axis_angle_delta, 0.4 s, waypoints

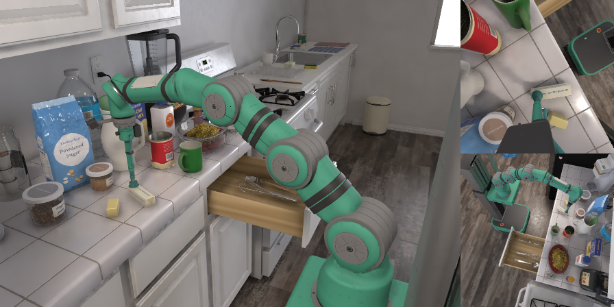R 762 -109 962, 0 0 -100, -93 36 0, 0. Camera 1 684 1553, 42 -81 -42, -89 -45 -2

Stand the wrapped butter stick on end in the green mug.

position: -1.4 -3.9 10.3; rotation: 0.45 -0.83 0.33 25.7
